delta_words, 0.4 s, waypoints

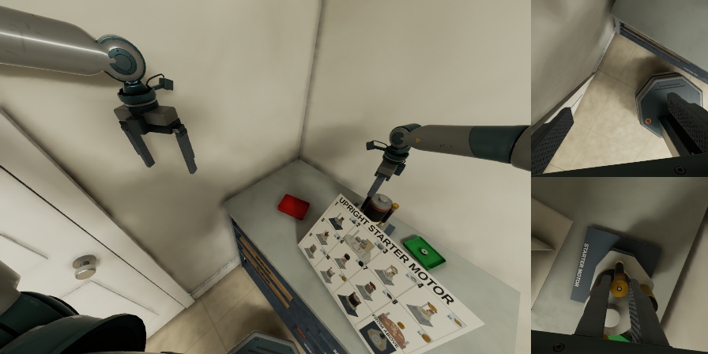R 447 545 502, 0 100 0, 66 0 75, 24. L -274 322 399, 0 100 0, 98 0 -21, 128. Base. Camera 1611, 0 68 73, 100 0 0

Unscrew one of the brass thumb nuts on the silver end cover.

R right 1 ccw 44 close 23 L left 1 tipaway 0 B500500501
